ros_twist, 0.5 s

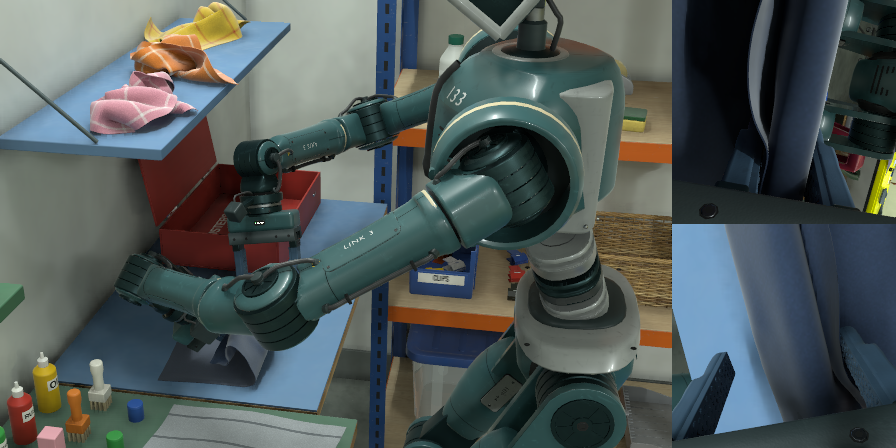R 412 -32 61, -16 30 -94, 99 1 -16, 78. L 398 97 37, -74 -31 -60, -63 -1 78, 25. Base. Camera 58 1268 799, 17 -89 -42, -98 -19 0

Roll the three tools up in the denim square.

right_twist: {linear: {x: -0.011, y: 0.000, z: -0.011}, angular: {x: 0.02, y: -0.69, z: 0.00}}
right_gripper: {position: 0.078}
left_twist: {linear: {x: 0.000, y: 0.000, z: 0.000}, angular: {x: 0.00, y: 0.00, z: 0.00}}
left_gripper: {position: 0.019}
cmd_vel: {linear: {x: 0.000, y: 0.000}, angular: {z: 0.000}}
